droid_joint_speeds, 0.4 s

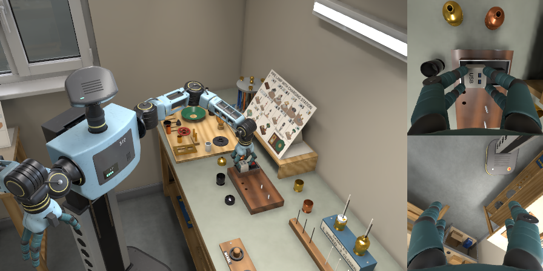R joints 37 135 -9 116 -42 102 102, 271 -389 425, 0 0 -100, 0 100 0, 112, tips 19 -66 131, 19 66 131, -19 66 131, -19 -66 131. L joints 91 83 -103 96 -97 83 65, 413 495 106, -6 12 -99, 63 78 6, 24, tips 18 20 129, 19 -19 129, -19 -26 131, -19 26 131. Torso joints 765. Base. Camera 895 -659 1175, -42 69 -59, 85 52 0

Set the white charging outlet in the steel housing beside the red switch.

[0.00, 0.00, 0.00, 0.00, 0.00, 0.00, 0.00, 0.00, 0.000, 0.000, 0.000, 0.000, 0.000, 0.000, 0.000, 0.000, 0.000, 0.000, 0.000, 0.000, -0.03, -0.11, -0.01, -0.15, 0.05, 0.04, -0.05, 0.92, 0.000, 0.000, 0.000, 0.000, 0.000, 0.000, 0.000, 0.000, 0.000, 0.000, 0.000, 0.000, 0.000, 0.000, 0.000, 0.000]
